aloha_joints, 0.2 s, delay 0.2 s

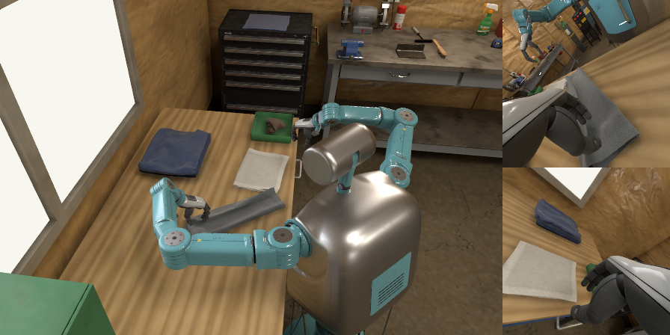R joints 122 61 -95 119 71 -68 54, 547 -239 1013, 9 2 -100, 98 15 9, 39, tips 15 20 124, 21 74 125, 4 74 125. L joints 98 58 -89 81 124 -76 -78, 521 294 881, 0 0 -100, 10 99 0, 36, tips 15 -22 124, 21 -72 125, 4 -73 125. Torso joints 212. Base. Camera -405 724 1979, 62 -46 -64, -59 -81 1
[1.705, 1.012, -1.560, 1.422, 2.168, -1.333, -1.364, 0.37, 0.015, -0.022, 0.124, 0.021, -0.072, 0.125, 0.004, -0.073, 0.125, 2.125, 1.069, -1.664, 2.071, 1.238, -1.194, 0.938, 0.41, 0.015, 0.020, 0.124, 0.021, 0.074, 0.125, 0.004, 0.074, 0.125, 0.212, 0.000, 0.000, 0.000]

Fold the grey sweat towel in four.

[1.714, 1.009, -1.601, 1.418, 2.183, -1.308, -1.384, 0.39, 0.015, -0.021, 0.124, 0.021, -0.073, 0.125, 0.004, -0.073, 0.125, 2.125, 1.068, -1.665, 2.071, 1.237, -1.196, 0.941, 0.41, 0.015, 0.020, 0.124, 0.021, 0.073, 0.125, 0.004, 0.074, 0.125, 0.212, 0.000, 0.000, 0.000]
